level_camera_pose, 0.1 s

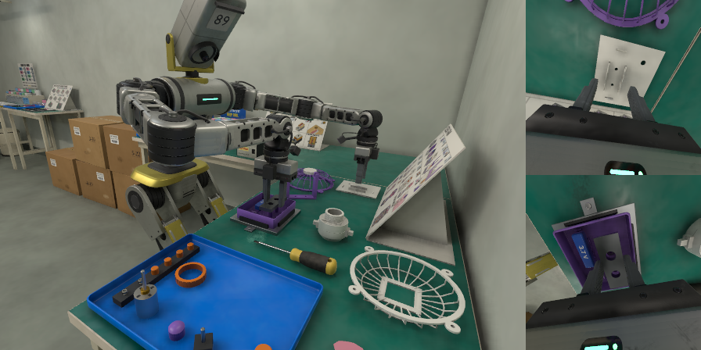R 42 318 700, 0 100 0, 86 0 -50, 36. L 364 317 920, 0 100 0, 50 0 86, 54. Base. Camera 375, 1 33 94, 100 -3 0
R510579425500600500586500450036 L591579480500600500550500586054 B500500500

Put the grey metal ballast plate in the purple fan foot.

R510581425500600500587500450026
